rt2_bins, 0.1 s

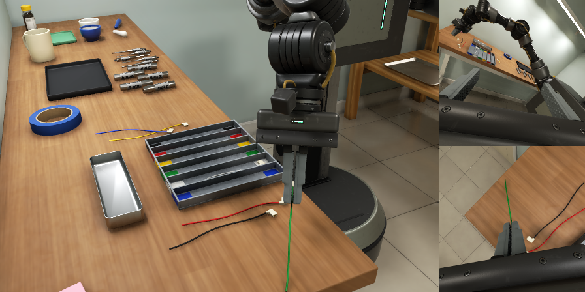R 696 -570 69, 36 -23 -90, -54 -84 0, 2. L 486 45 269, -28 -96 -7, -90 24 36, 110. Camera 1101 -838 436, -80 31 -51, 38 92 -4

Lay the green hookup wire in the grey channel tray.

0 117 128 133 128 128 115 241 128 128 128 128 128 128 0
